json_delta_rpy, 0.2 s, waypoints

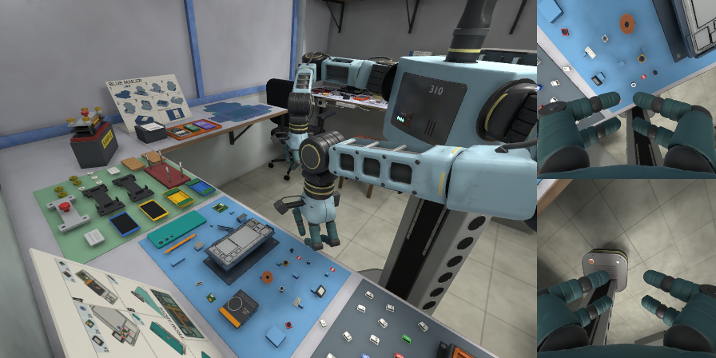R 368 -198 97, 0 1 -100, 5 -100 -1, 37, tips 19 -27 111, 19 26 111, -19 26 111, -19 -26 111. L 438 149 99, 0 0 -100, 7 -100 0, 13, tips 19 14 109, 19 -15 109, -19 -15 109, -19 15 109. Base. Camera 621 525 506, -18 -84 -52, -98 21 0

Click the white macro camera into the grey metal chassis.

{"right": {"position": {"x": 0.6, "y": 0.4, "z": -0.2}, "rotation": {"roll": 0.1, "pitch": 0.0, "yaw": -0.1}, "thumb": {"thumb_x": 0.0, "thumb_y": -0.2, "thumb_z": 0.1}, "index": {"index_x": 0.0, "index_y": 0.0, "index_z": -0.1}, "middle": {"middle_x": 0.0, "middle_y": 0.0, "middle_z": -0.1}, "ring": {"ring_x": 0.0, "ring_y": 0.0, "ring_z": -0.1}}, "left": {"position": {"x": 1.2, "y": -0.1, "z": -0.6}, "rotation": {"roll": -0.1, "pitch": 0.4, "yaw": -0.2}, "index": {"index_x": 0.0, "index_y": 0.1, "index_z": 0.1}, "middle": {"middle_x": 0.0, "middle_y": 0.1, "middle_z": 0.1}, "ring": {"ring_x": 0.0, "ring_y": -0.1, "ring_z": 0.1}}, "base": {"forward": 124.7, "left": -126.0, "turn_left": 20.7}}
